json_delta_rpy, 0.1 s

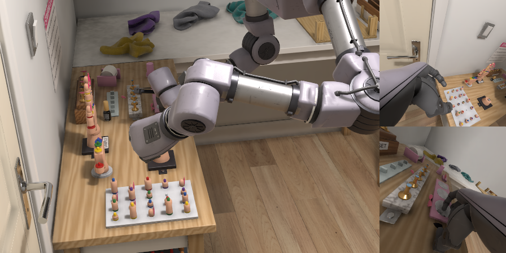R 250 -396 3, -3 -17 -98, -40 -90 17, 25, tips 15 18 108, 23 73 109, 5 43 74, -11 40 66, -27 37 59. L 441 312 310, -29 -67 -69, -96 25 16, 24, tips 15 -20 125, 23 -73 125, 5 -43 74, -11 -40 66, -27 -38 59. Base. Camera 675 1431 949, -24 -85 -47, -96 29 -5

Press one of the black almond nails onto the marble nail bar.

{"right": {"position": {"x": -0.2, "y": -1.8, "z": 0.0}}, "left": {"grip": 0.24}}
